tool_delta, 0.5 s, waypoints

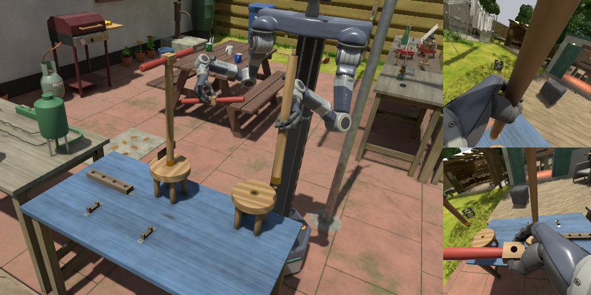R -12 651 1584, 58 67 -46, -62 0 -78, 37, tips 14 18 124, 24 68 125, 7 73 125, -10 43 56, -22 42 51. L 253 556 1127, -68 49 -54, -55 15 82, 0, tips 14 -39 121, 23 -52 122, 6 -56 122, -10 -45 57, -22 -42 51. Base. Camera 1827, 3 51 86, 100 -7 0

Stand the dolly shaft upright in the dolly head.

R500500499500500500485t504527493i498485496m499490497r500500500l500500500 L471565555532487464499t495478490i499505498m500508495r500502498l500500500 B500500500
